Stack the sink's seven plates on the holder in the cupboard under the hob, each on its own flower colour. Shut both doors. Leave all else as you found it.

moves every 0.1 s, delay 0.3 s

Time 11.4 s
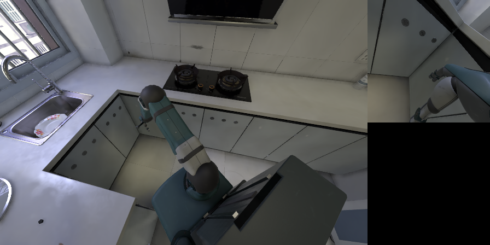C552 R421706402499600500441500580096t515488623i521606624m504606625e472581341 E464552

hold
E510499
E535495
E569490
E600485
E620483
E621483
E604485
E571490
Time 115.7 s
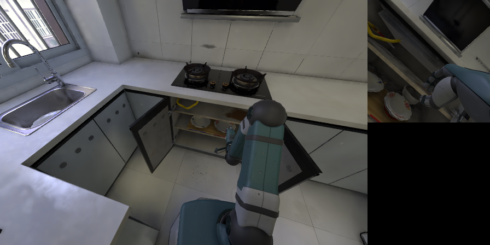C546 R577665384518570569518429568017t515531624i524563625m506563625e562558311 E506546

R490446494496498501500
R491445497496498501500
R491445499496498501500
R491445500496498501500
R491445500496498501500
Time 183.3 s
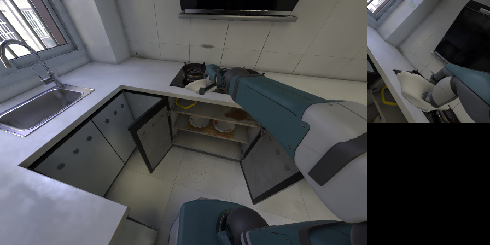C546 R528573382494584554490446584000t514539623i522553624m507553624e548536243 E506546

hold
hold
hold
hold
hold
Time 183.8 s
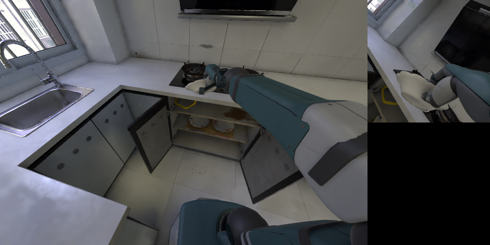C546 R528573382494584553490446584000t514538623i522553624m507553624e548536243 E506546

R501521497 B500500500
R502544494
R502555493
R503554493
R504555494
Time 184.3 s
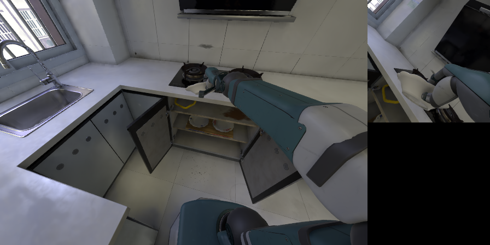C546 R528582381494584553490446584000t514538623i522552624m507553624e548536243 E506546

R504555494501501500500
R507554495502502501500
R511553496503503501500
R514553498504503500500
R517552500505504500500
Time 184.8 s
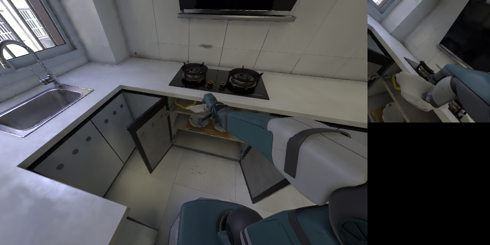C546 R530611378494584555491445583000t514538623i522552624m507553624e547535252 E506546

R520551501506505500500
R522550501508505500500
R524550501509506500500
R527549503509506500500
R528548503509506500500
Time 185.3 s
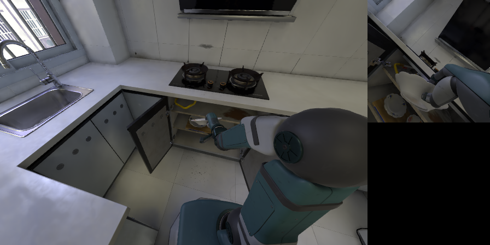C546 R539638378498578562498438578000t514538623i522552624m507553624e546538279 E506546

R528547504510506499500
R529546506511507499500
R529547507511507499500i499488494m498488492
R529545511511506499500
R530543515511506498500
